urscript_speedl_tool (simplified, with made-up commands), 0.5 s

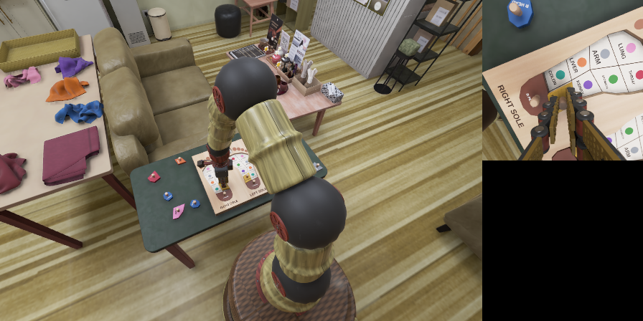R -79 895 485, 0 100 0, -10 0 99, 11. Base. Camera 967, 0 83 56, 100 0 0

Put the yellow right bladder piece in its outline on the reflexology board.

speedl(in_tool([-0.004, 0.003, 0.003, 0.00, 0.00, 0.00]), a=5)
rq_move(242)
set_base([0.000, 0.000, 0.000])
